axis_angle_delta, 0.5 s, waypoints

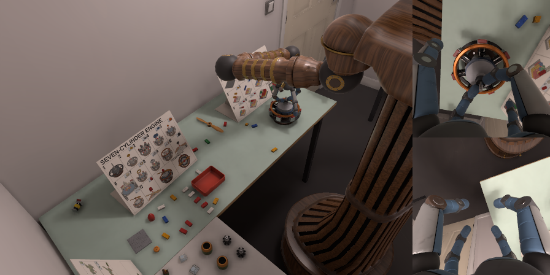R 529 -360 928, 0 0 -100, 77 64 0, 83, tips 0 -51 178, 52 0 179, 0 51 178, -52 0 179. L 537 -8 923, -1 1 -100, 29 96 1, 16, tips 0 18 162, 116 0 177, 0 -18 162, -116 0 177. Base. Camera -408 981 1965, 64 -32 -70, -52 -85 -9

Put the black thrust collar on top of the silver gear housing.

right position: 0.0 0.0 0.0; thumb: 0.0 0.0 0.0; index: 0.0 0.0 0.0; middle: 0.0 -0.1 0.0; ring: 0.0 0.0 0.0
left position: 0.1 0.0 -0.6; rotation: -0.53 -0.85 -0.04 0.1; gripper: 0.1; thumb: 0.0 -0.5 -0.3; index: 0.0 0.0 0.0; middle: 0.0 0.7 -0.4; ring: 0.0 0.0 0.0
base: 0.0 0.0 0.0
